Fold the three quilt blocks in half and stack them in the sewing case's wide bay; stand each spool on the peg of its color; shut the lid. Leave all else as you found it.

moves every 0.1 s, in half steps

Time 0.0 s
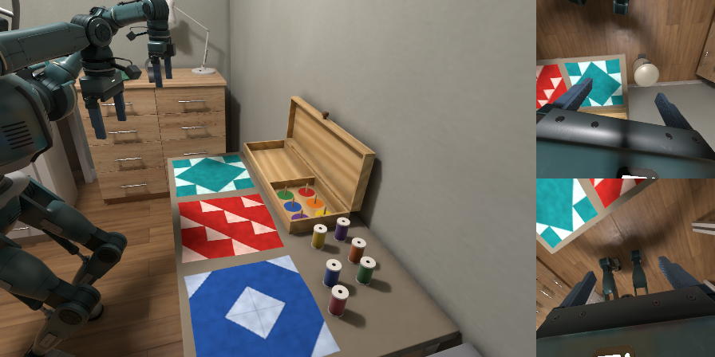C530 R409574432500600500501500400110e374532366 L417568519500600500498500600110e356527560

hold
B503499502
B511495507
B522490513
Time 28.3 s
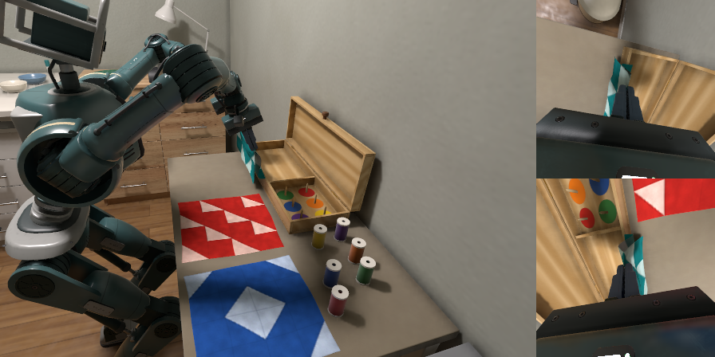C530 R496604475535593512412537471002e469532397 L480605520535593512588463529002e403546560

R510518502 L509518504
R515514505 L515514505
R521510508 L521510508
R525508509 L527508509e514496492
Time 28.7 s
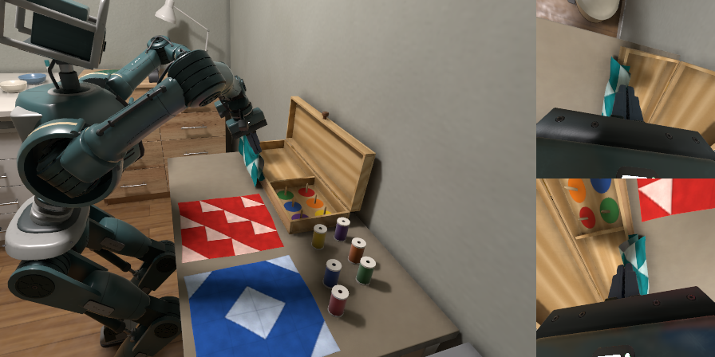C530 R499607476535593512412537471002e471535398 L483608521535593512588463529002e405548560

R529508509 L529508509
R531508510 L531506510500500498500
R531508510 L531506510
R531508510500500498500 L531506510
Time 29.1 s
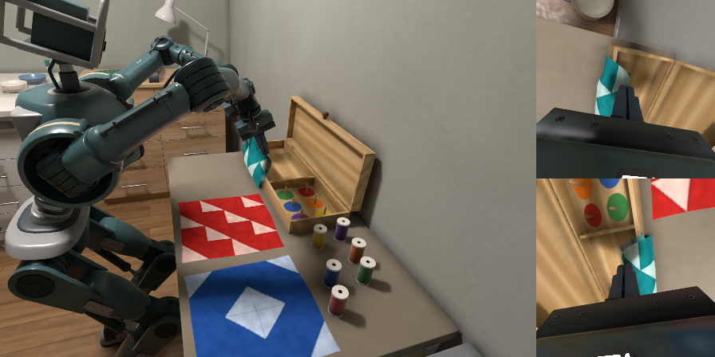C530 R506609478535593512412537471002e472538400 L491610524536593512588462529002e408548558

R531508510 L531510510
R528514511 L531514510
R529518509 L529516509
R529520509 L529520509
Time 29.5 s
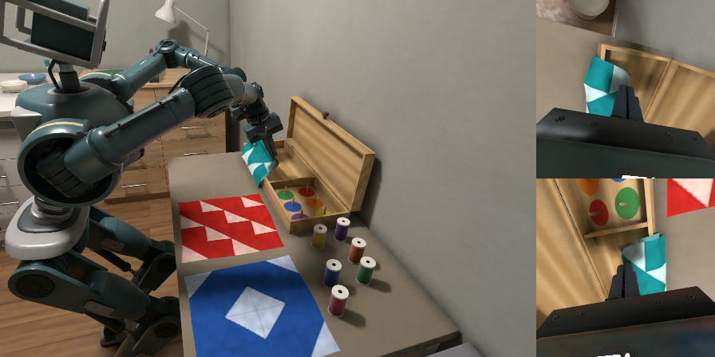C530 R512612481536593512412538471002e474542403 L497613526536593512588462529002e413550556

R529522509 L527522509
R527524509 L527524509
R527524509 L527524509
R527524509 L527524509
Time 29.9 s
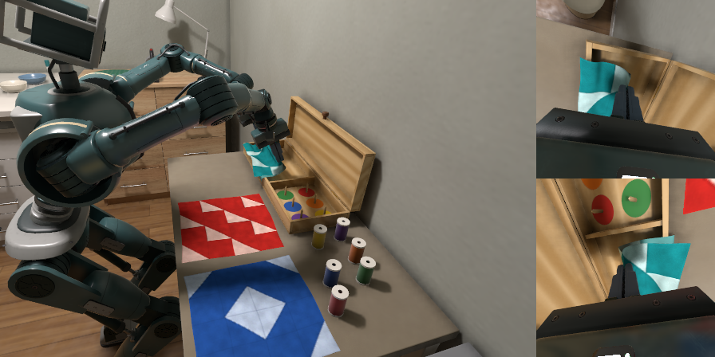C530 R518617483536593512412538471002e476547406 L503618528536593512588463529002e417553555

R527526509 L527526509e521508487
R527526509 L527526509
R525526509 L527526507
R521522506 L523522508
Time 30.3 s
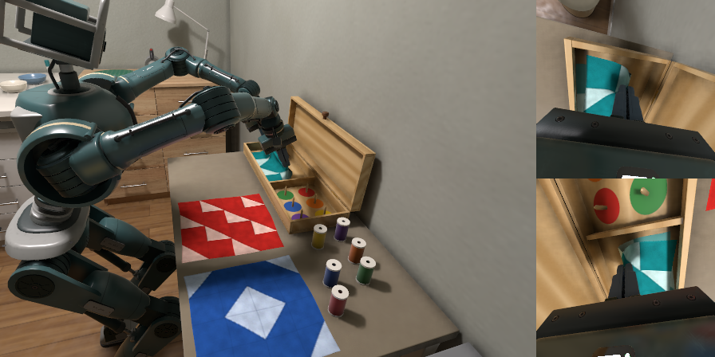C530 R524623484536593512412538471002e477553410 L509624529536593512588463529002e422556552

R517520505 L517518505
L509510504
R502504500
hold
hold
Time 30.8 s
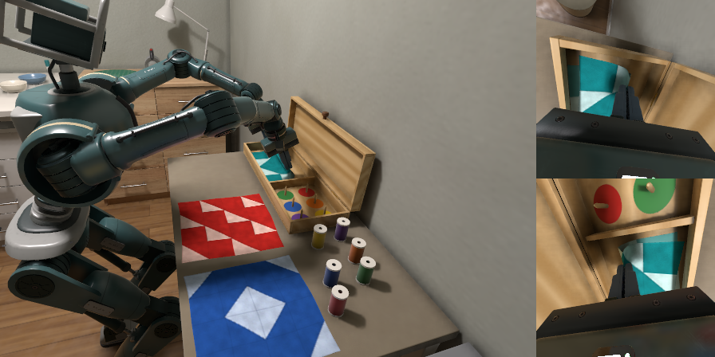C530 R525625485536593512412538471002e478556411 L511626530536593512588462529002e423558551

R508504501 L506504501
R513510504 L513510504
R519516507 L519516505
R523518508498500500500 L521518506
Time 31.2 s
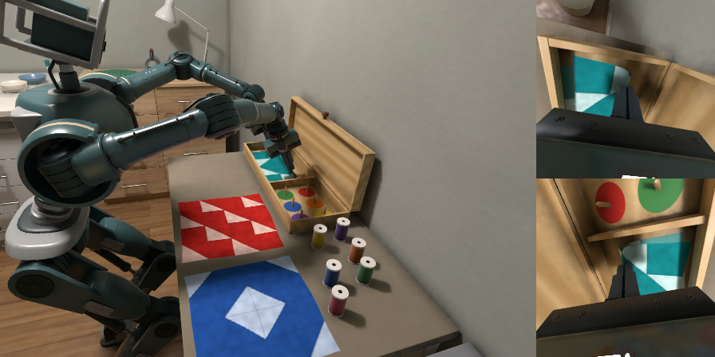C530 R528626486536593512412538471002e478558413 L513627531536593512588463529002e425559550

R523520508 L523518506
R521518508 L523518508
R519516507 L521516506
R517514505 L517514507
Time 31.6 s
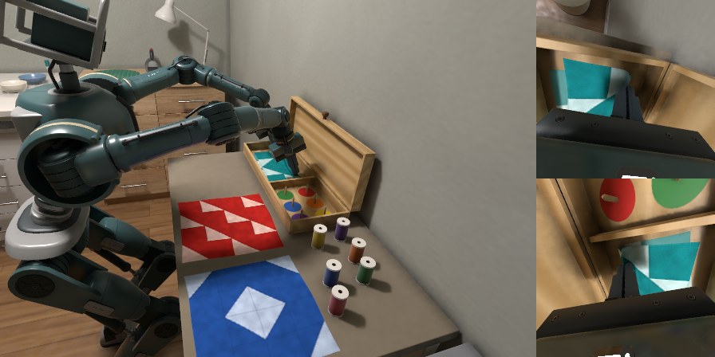C530 R533630487536593511412537471002e477564417 L518631532536593512588463529002e429563548

R517512505 L517512505
R515512505 L515512505
R513510504 L513510504
R511508504 L511508504
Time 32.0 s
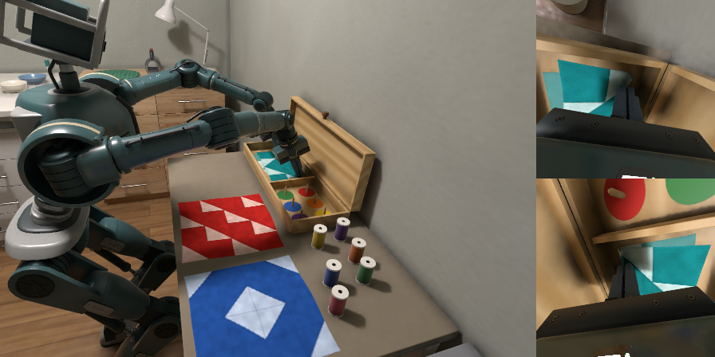C530 R536632488536593512412538471002e477568420 L521634534536593512588462529002e431565546

hold
R502506500
hold
hold
R502504500500500502510 L502502502500500502510
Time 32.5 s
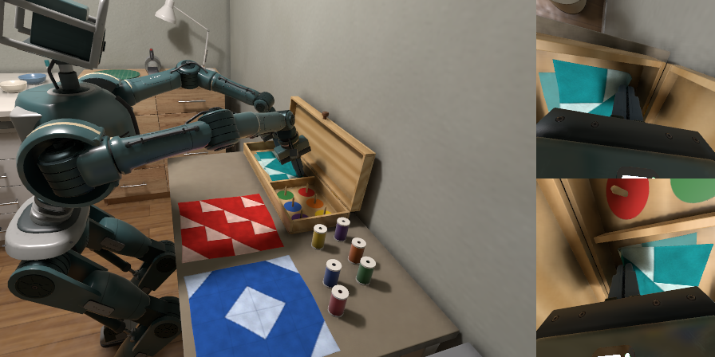C530 R537633489536593512412538471002e477569421 L522634534536593512588462529002e432566546

R502504500500500502518 L502500502500500502518
R502500500500500500500 L502498500
R500494500500500500509 L500492500500500498506
R500492500 L500490500
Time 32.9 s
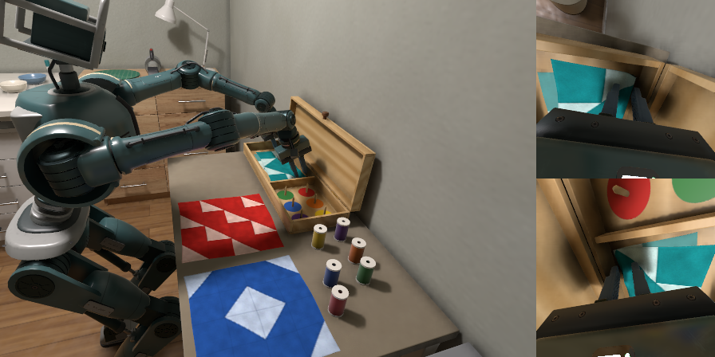C530 R537633489535593512412537471022e476569421 L522634534535593512588463529022e432566545

R500490500 L500488500
R498486500 L498486500
R498484500500500500505 L496484499500500502505e500488498
R492478497 L492480497e496482499
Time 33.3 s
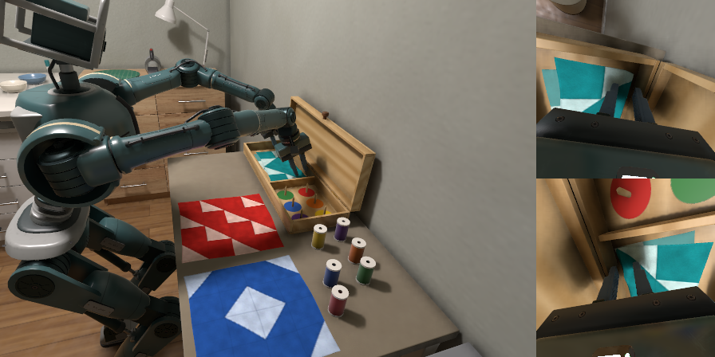C530 R537630489535593512412537471027e476567421 L522630534535593512588463529027e431564546

R487472496499500504503 L489474496499500504503e494480501
R481468493497500506500 L481468495497500506500
R479466494497500508503 L477466492497500508503
R475464491499500508500 L475464491499500508500
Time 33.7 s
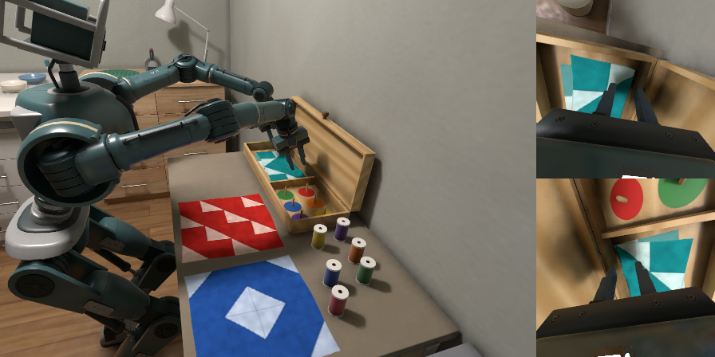C530 R533623488532594510411534470033e476562418 L518624533532594510590466529033e429560546

R475462491499500508504 L473464491499500508504
R475466491497500508500 L473464493497500508500
R477468492497500508503 L477468494497500508503
R479474492497500506500 L481474493499500506500
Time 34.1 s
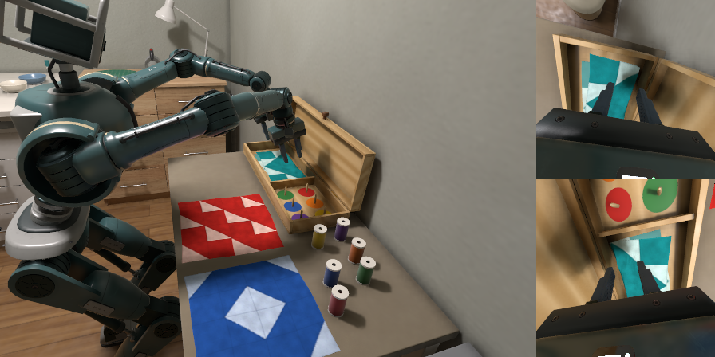C530 R528616486527596509409528470040e476557416 L513616531527596509591472530040e427556548

R485478493499500504500 L485480493499500506500
R490490498499500504500 L490488498
hold
hold
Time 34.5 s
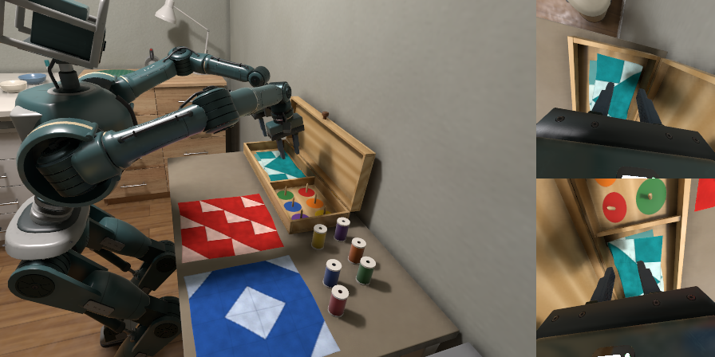C530 R526613485524597508408526469040e476555415 L510614530524597508592474530040e426555548

R500500500
R498500498 L498502498
R492500488500500502500e500486488 L492502486500500502500
R486500475 L484500477499500504500
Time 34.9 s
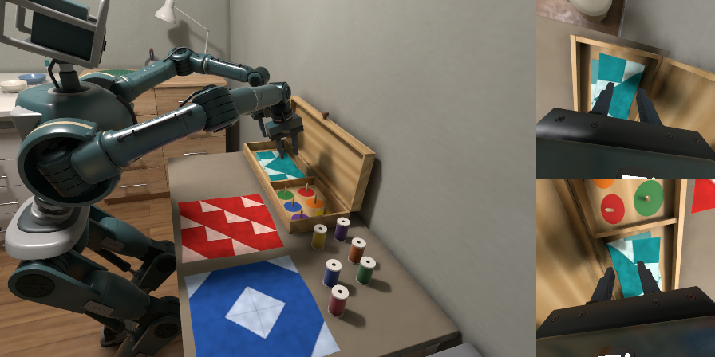C530 R524613483524597508408525469040e476554414 L509614528523597508592475530040e426555548

R478500464499502504500 L478500466499500504500e497486495
R473500459499502506500 L473502459499500506500
R468502454497500508500 L468502452497500508500
R467502447496500509500 L467500447497502508500
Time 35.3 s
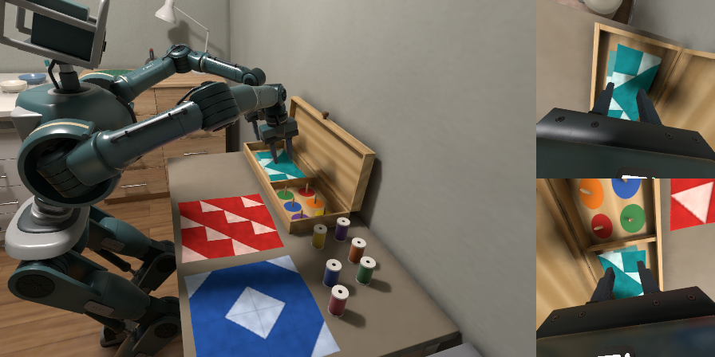C530 R518613474520598506407521470040e477549404 L503614519519598506593480530040e425552547

R464502443496500509500 L465500445497502508500
R464500443499502508500 L464502443498502510500
R464502443499502508500 L462502440498500510500e506486487
R464502441496500509500 L464502441497500508500e507484485
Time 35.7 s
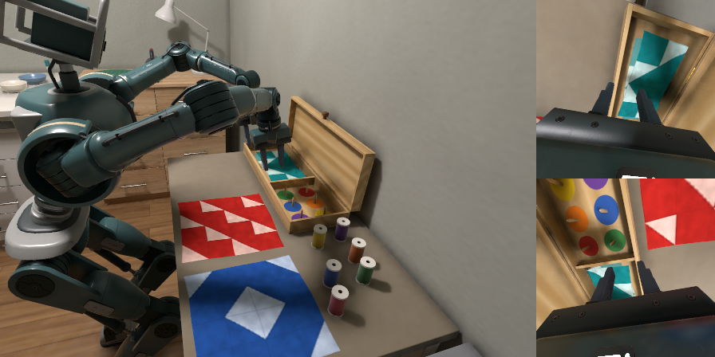C530 R510614462514599505406515470040e478546391 L495614507513599505594486530040e426550545

R466502441496500509500 L466502443497500506500
R467502443497502508500 L467504443497502508500
R471506444 L471506444499502506500
R473512444499500504500 L475510445499500504500
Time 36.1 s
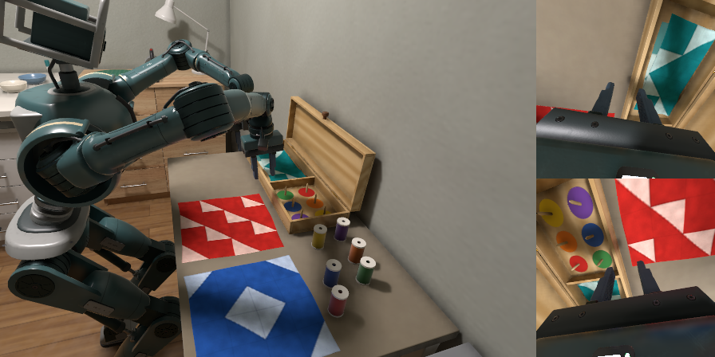C530 R504615449510599503405510471040e477544379 L489615494509599504595490529040e428548542

R476516441499500506500e489496447 L478516441499500504500
R476520439 L476520439497502506500
R475522437497500504500 L477522437e522498469
R475522435497500504500 L477524435499500504500e525496464
